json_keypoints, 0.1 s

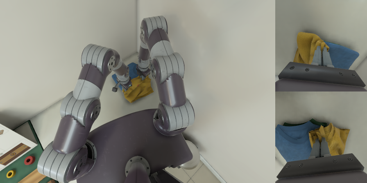R 449 -244 68, -1 0 -100, -93 -36 1, 8. L 401 -92 85, 1 0 -100, 92 40 1, 8. Base. Camera 0 -25 876, 40 -16 -90, -37 -93 0
{"right": {"points": [449.5, -244.1, 188.3, 461.6, -238.9, 68.3, 435.9, -248.8, 68.4]}, "left": {"points": [399.0, -92.2, 205.2, 413.3, -86.9, 85.4, 388.0, -97.8, 85.0]}, "base": [0.0, 0.0, 0.000]}

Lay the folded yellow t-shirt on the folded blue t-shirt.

{"right": {"points": [449.0, -243.3, 189.2, 472.7, -235.0, 69.0, 424.7, -253.5, 69.3]}, "left": {"points": [399.1, -92.1, 205.2, 413.2, -86.7, 85.3, 388.0, -97.5, 85.0]}, "base": [0.1, -0.1, 0.000]}
